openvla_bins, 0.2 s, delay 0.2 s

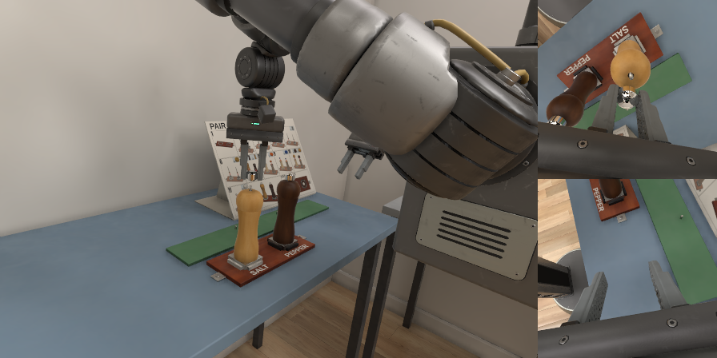R 237 -22 962, -55 81 -21, -66 -27 71, 52. L -35 -12 688, -9 96 28, -100 -8 -4, 23. Camera 392, 9 -96 -28

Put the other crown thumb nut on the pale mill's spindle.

128 128 128 128 128 128 120 127 133 122 128 128 128 0
